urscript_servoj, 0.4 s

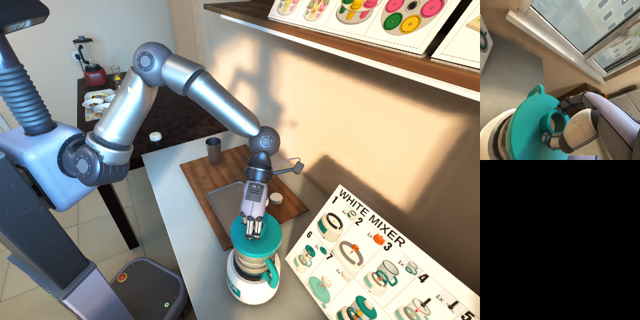R joints 149 17 -74 101 -14 -59 105, 131 -558 253, 0 0 -100, -99 -16 0, 35, tips 13 13 104, 20 61 105, 6 61 105, -8 36 47. Torso joints 755. Base. Camera -191 -677 726, 70 35 -62, 44 -90 -1
servoj([2.5971, 0.2989, -1.2848, 1.7617, -0.2382, -1.0332, 1.8288])
rq_move(145)
set_thumb([0.013, 0.013, 0.104])
set_index([0.020, 0.061, 0.105])
set_middle([0.006, 0.061, 0.105])
set_ring([-0.008, 0.036, 0.047])
set_torso([0.755])
set_base([0.000, 0.000, 0.0000])

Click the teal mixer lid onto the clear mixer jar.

servoj([2.6022, 0.3136, -1.2705, 1.7669, -0.2562, -1.0206, 1.8525])
rq_move(191)
set_thumb([0.014, 0.037, 0.099])
set_index([0.019, 0.049, 0.103])
set_middle([0.005, 0.050, 0.101])
set_base([0.000, 0.000, -0.0002])
